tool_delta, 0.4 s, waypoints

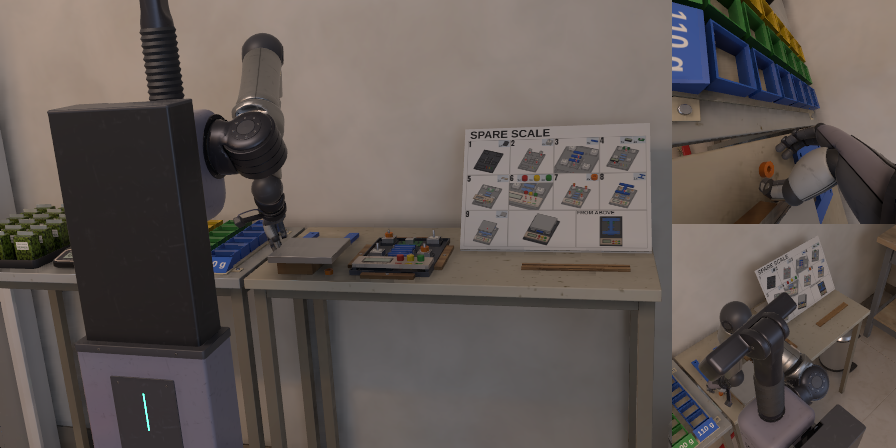R -180 524 1805, 19 98 4, -21 0 98, 37, tips 13 15 104, 20 64 105, 6 64 105, -8 34 55. Base. Camera 550, -2 25 97, 100 8 0

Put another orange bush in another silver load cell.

R501498513500500500478t500512500i500488500m500488500r500500499 B500500500
